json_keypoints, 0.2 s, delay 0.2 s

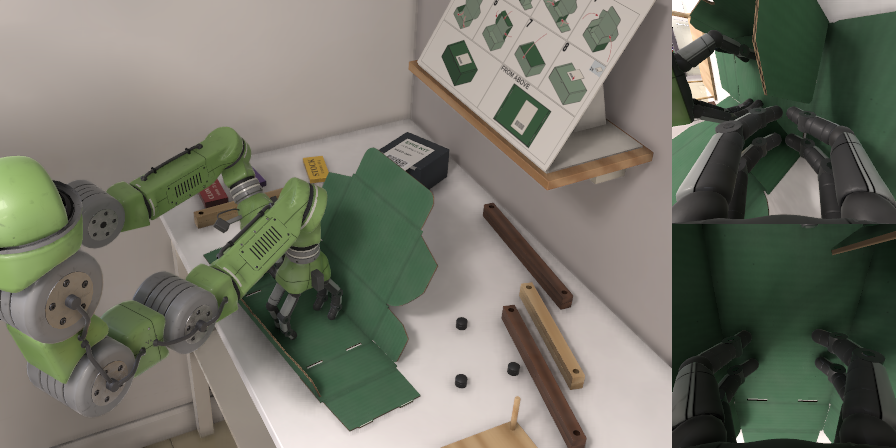R 563 -29 17, 1 0 -100, 100 0 1, 67, tips 19 -44 147, 18 39 146, -18 46 147, -18 -40 146. L 599 91 39, 1 -74 -67, 0 67 -74, 4, tips 18 10 146, 18 -10 147, -18 -10 147, -18 10 147. Base. Camera -112 -1043 1125, 48 65 -59, 81 -59 0
{"right": {"points": [561.8, -28.7, 137.4, 519.4, -29.0, 17.1, 606.0, -29.1, 17.7], "thumb": [18.6, -43.6, 146.9], "index": [18.4, 39.0, 146.5], "middle": [-18.4, 45.8, 146.6], "ring": [-18.4, -39.8, 146.1]}, "left": {"points": [597.0, 180.2, 120.0, 598.8, 99.4, 30.6, 598.7, 83.5, 48.1], "thumb": [18.0, 10.0, 146.3], "index": [18.4, -9.6, 146.8], "middle": [-18.4, -10.5, 146.9], "ring": [-18.4, 9.8, 146.6]}, "base": [0.0, 0.0, 0.000]}

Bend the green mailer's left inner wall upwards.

{"right": {"points": [558.7, -29.5, 123.1, 513.0, -29.6, 2.9, 605.0, -29.7, 3.2], "thumb": [18.6, -42.5, 146.9], "index": [18.4, 44.2, 147.6], "middle": [-18.4, 40.8, 146.7], "ring": [-18.4, -45.8, 148.1]}, "left": {"points": [588.5, 240.5, 126.5, 596.6, 169.8, 28.7, 596.4, 147.6, 49.4], "thumb": [18.0, 16.0, 146.3], "index": [18.4, -15.6, 146.8], "middle": [-18.4, -15.6, 146.9], "ring": [-18.4, 15.8, 146.6]}, "base": [0.0, -0.1, 0.000]}
